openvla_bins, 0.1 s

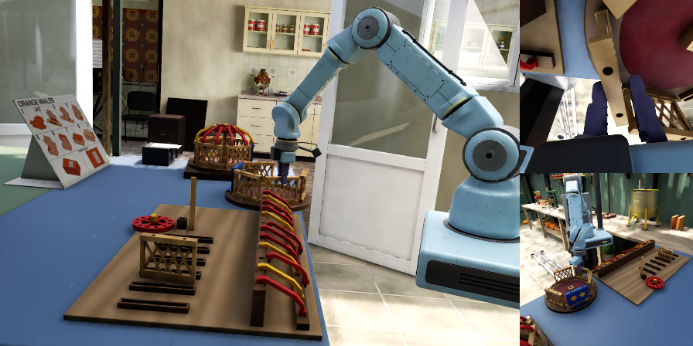R 70 18 1349, -7 97 23, -32 -24 92, 22. Base. Camera 393, 7 -97 -21

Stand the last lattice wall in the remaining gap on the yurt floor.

128 124 126 128 128 128 77 128 128 128
